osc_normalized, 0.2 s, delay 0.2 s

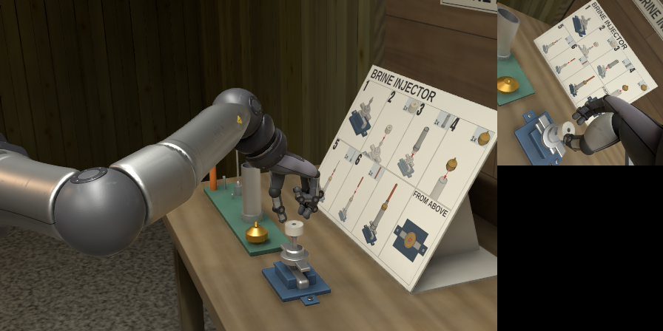R 473 -311 122, 0 0 -100, 99 -14 0, 25, tips 13 20 105, 20 58 106, 6 58 106, -8 34 54. Base. Camera -136 -1048 541, 55 77 -34, 80 -59 -4

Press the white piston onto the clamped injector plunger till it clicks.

[0.000, 0.000, -0.010, 0.000, 0.000, 0.000, 0.76, 0.000, 0.011, 0.000, 0.000, -0.021, -0.006, 0.000, -0.016, -0.006, 0.000, 0.000, 0.000, 0.000, 0.000, 0.000]
